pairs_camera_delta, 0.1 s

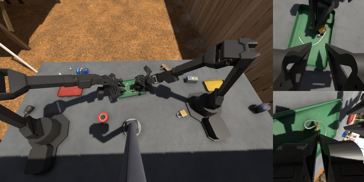R -19 -27 720, -74 23 63, -67 -29 -69, 1. L -79 -14 673, 53 21 82, 32 85 -42, 30. Camera 1509, 0 -47 -88

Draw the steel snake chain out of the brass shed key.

R: position x=+3 y=+1 z=-3 rotation rx=-4.1 ry=-3.0 rz=+1.2 grip=-1 | L: position x=+8 y=+0 z=+7 rotation rx=-0.6 ry=-0.7 rz=-0.4
